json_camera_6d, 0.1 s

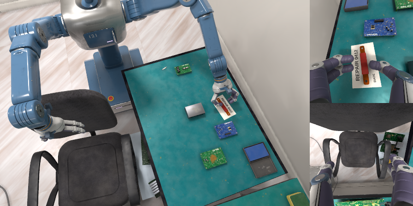R -363 122 765, 0 38 92, 96 -26 11, 126, tips 0 -75 146, 12 74 147, -12 74 147. L 367 5 993, 35 78 52, -93 37 7, 31, tips 0 25 129, 12 -24 130, -12 -24 131. Camera 958, 0 -39 -92
{"right": {"position": [-0.363, 0.122, 0.765], "rotation": [-0.286, -0.885, 0.368, 0.958, -0.264, 0.110], "gripper": 0.126, "thumb": [0.000, -0.075, 0.146], "index": [0.012, 0.074, 0.147], "middle": [-0.012, 0.074, 0.147]}, "left": {"position": [0.367, 0.005, 0.993], "rotation": [0.133, 0.504, -0.853, -0.926, 0.370, 0.074], "gripper": 0.031, "thumb": [0.000, 0.025, 0.129], "index": [0.012, -0.024, 0.130], "middle": [-0.012, -0.024, 0.131]}}

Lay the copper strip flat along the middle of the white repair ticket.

{"right": {"position": [-0.364, 0.121, 0.764], "rotation": [-0.286, -0.884, 0.369, 0.958, -0.264, 0.109], "gripper": 0.126, "thumb": [0.000, -0.075, 0.146], "index": [0.012, 0.074, 0.147], "middle": [-0.012, 0.074, 0.147]}, "left": {"position": [0.352, -0.031, 0.965], "rotation": [0.129, 0.504, -0.854, -0.925, 0.371, 0.079], "gripper": 0.031, "thumb": [0.000, 0.024, 0.130], "index": [0.012, -0.024, 0.130], "middle": [-0.012, -0.024, 0.131]}}
